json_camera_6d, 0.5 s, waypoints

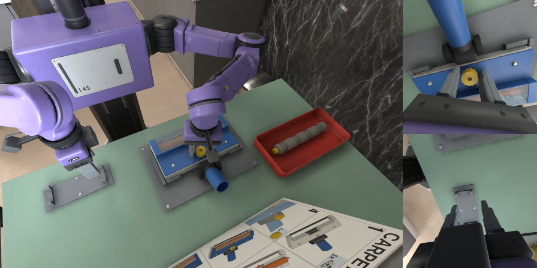R -272 73 510, -5 56 83, 48 74 -47, 47. L -2 51 621, -5 55 83, -100 0 -7, 42. Base. Camera 599, 5 -56 -83
{"right": {"position": [-0.272, 0.073, 0.510], "rotation": [0.874, -0.374, 0.309, 0.482, 0.742, -0.466], "gripper": 0.047}, "left": {"position": [-0.002, 0.051, 0.621], "rotation": [0.039, 0.832, -0.553, -0.998, 0.002, -0.066], "gripper": 0.042}, "base": [0.000, 0.000, 0.000]}

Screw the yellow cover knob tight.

{"right": {"position": [-0.272, 0.072, 0.510], "rotation": [0.875, -0.374, 0.308, 0.482, 0.742, -0.466], "gripper": 0.047}, "left": {"position": [-0.002, 0.051, 0.620], "rotation": [0.947, 0.292, -0.137, -0.318, 0.778, -0.542], "gripper": 0.042}, "base": [0.000, 0.000, 0.000]}
